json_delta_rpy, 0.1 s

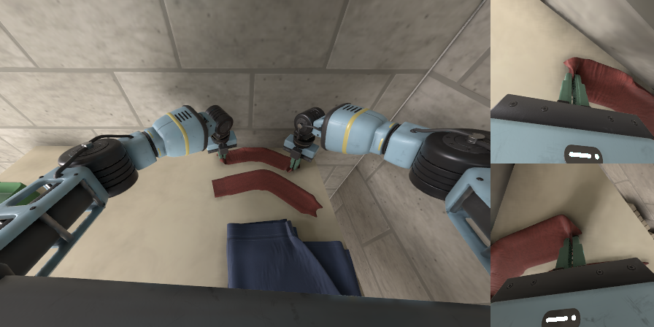R 627 -171 19, -1 0 -100, -57 -82 0, 4. L 664 126 21, 19 7 -98, 39 -92 1, 4. Base. Head 3 49. Camera 188 4 519, 66 3 -75, 5 -100 0

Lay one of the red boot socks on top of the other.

{"right": {"position": {"x": -1.4, "y": -0.2, "z": 7.7}, "grip": 0.06}, "left": {"position": {"x": -1.2, "y": -0.5, "z": 7.4}, "rotation": {"roll": 0.0, "pitch": 0.3, "yaw": -0.1}, "grip": 0.06}}
